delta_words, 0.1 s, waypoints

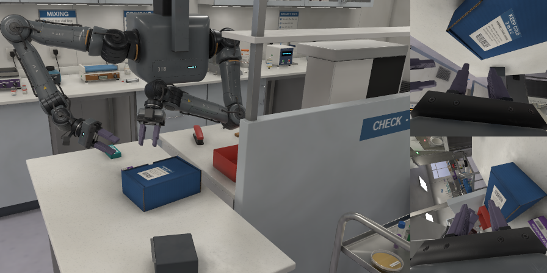R -311 517 1230, 89 34 -28, -33 94 11, 40. L -193 515 1265, -8 79 -61, 99 0 -14, 40. Base. Camera 725, 1 36 93, 100 -3 0

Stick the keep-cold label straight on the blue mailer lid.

R right 1 down 1 tipaway 0 L up 5 away 3 tipaway 1 B500500500
